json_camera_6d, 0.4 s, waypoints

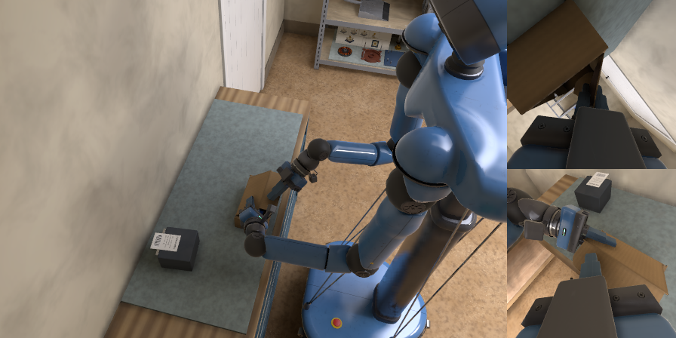R 64 92 1425, -67 70 25, -50 -68 54, 0. L -5 117 1474, -6 -52 85, -63 -64 -43, 11. Base. Camera 1336, 0 -62 -78
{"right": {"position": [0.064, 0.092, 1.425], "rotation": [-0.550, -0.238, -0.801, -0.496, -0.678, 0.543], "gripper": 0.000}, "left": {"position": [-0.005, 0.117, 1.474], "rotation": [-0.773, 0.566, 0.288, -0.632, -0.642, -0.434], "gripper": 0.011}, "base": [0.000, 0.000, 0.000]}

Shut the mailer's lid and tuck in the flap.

{"right": {"position": [0.064, 0.120, 1.468], "rotation": [-0.558, -0.232, -0.797, -0.497, -0.675, 0.545], "gripper": 0.000}, "left": {"position": [-0.005, 0.119, 1.474], "rotation": [-0.811, 0.526, 0.256, -0.578, -0.654, -0.488], "gripper": 0.000}, "base": [0.000, 0.000, 0.000]}
